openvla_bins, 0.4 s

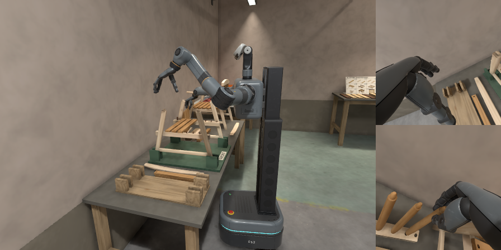R 10 -177 2328, -2 95 30, -87 -17 46, 5, tips 17 37 122, 25 61 124, 6 56 124, -13 55 121. L -123 -201 1290, 4 96 27, 99 1 -16, 96, tips 17 13 122, 29 -106 123, 6 -107 125, -18 -107 121. Base. Camera 703, -4 -96 -27

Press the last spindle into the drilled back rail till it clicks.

128 132 129 128 128 128 0 128 128 128 128 128 128 128 128 128 128 128 128 128 128 128 128 128 128 255 128 128 128 128 128 128 128 128 128 128 128 128 128 128 128
